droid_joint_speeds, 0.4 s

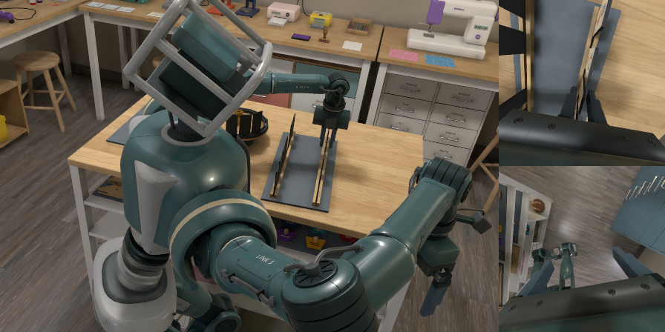R joints -7 120 25 116 -56 91 -145, 343 -337 254, 0 0 -100, 0 -100 0, 110. L joints 85 49 -82 66 -95 93 77, 559 387 75, 0 1 -100, 87 -50 0, 19. Torso joints 313. Base. Camera -115 -772 835, 28 78 -55, 95 -29 7

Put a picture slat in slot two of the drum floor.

[0.00, 0.00, 0.00, 0.00, 0.00, 0.00, 0.00, 0.00, 0.00, 0.00, 0.00, 0.00, 0.00, 0.00, 0.00, 1.00, 0.000, 0.000, 0.000, 0.000]
